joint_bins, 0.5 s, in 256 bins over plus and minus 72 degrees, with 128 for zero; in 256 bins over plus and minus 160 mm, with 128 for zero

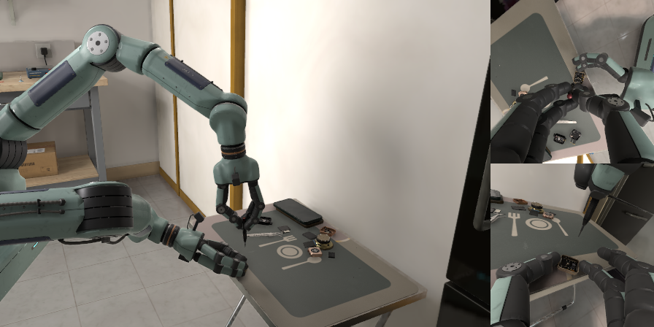R joints -8 89 38 94 65 -114 58, 703 125 24, 93 -13 -34, -4 -97 25, 49, tips 0 -33 176, 15 54 178, -15 23 181. L joints -10 46 2 79 -44 64 12, 713 133 144, 13 -2 -99, -99 -8 -13, 0, tips 0 10 175, 15 -11 178, -15 0 175. Torso joints 248. Camera 708 -881 668, 1 94 -34, 100 0 2

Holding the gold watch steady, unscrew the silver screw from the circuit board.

128 128 128 128 128 128 128 55 128 135 130 128 128 128 128 128 128 129 140 127 115 128 141 119 0 128 128 128 128 129 127 128 128 128 128
